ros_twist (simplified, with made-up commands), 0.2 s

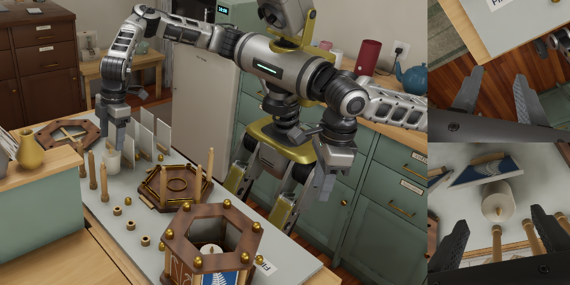R 539 -167 120, 9 1 -100, 1 100 1, 75. L 366 397 231, 0 -1 -100, -65 -76 0, 38. Base. Camera 1009 726 735, -60 -61 -52, -75 66 8

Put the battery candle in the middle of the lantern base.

right_twist: {linear: {x: 0.009, y: -0.002, z: -0.070}, angular: {x: 0.00, y: 0.00, z: 0.00}}
right_gripper: {position: 0.075}
left_twist: {linear: {x: 0.000, y: 0.000, z: 0.000}, angular: {x: 0.00, y: 0.00, z: 0.00}}
left_gripper: {position: 0.038}
cmd_vel: {linear: {x: 0.000, y: 0.000}, angular: {z: 0.00}}
